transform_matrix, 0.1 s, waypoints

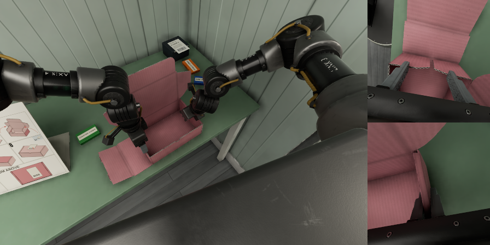R 531 -199 38, 44 12 -89, 26 -97 0, 9. L 445 33 86, -1 0 -100, 97 24 -1, 77. Base. Head -20 58. Camera 113 -24 686, 50 -18 -85, -35 -94 0
right matrix: 0.860 0.260 0.440 0.531 0.232 -0.966 0.117 -0.199 0.456 0.001 -0.890 0.038; gripper: 0.009
left matrix: -0.243 0.970 -0.005 0.445 0.970 0.243 -0.004 0.033 -0.002 -0.006 -1.000 0.086; gripper: 0.077
base: 0.000 0.000 0.000
head: -0.354 1.011

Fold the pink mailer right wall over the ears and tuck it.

right matrix: 0.860 0.265 0.435 0.531 0.238 -0.964 0.116 -0.199 0.450 0.004 -0.893 0.015; gripper: 0.008
left matrix: -0.246 0.969 0.001 0.444 0.969 0.246 -0.001 0.034 -0.001 0.000 -1.000 0.075; gripper: 0.078
base: 0.000 0.000 0.001
head: -0.352 1.011
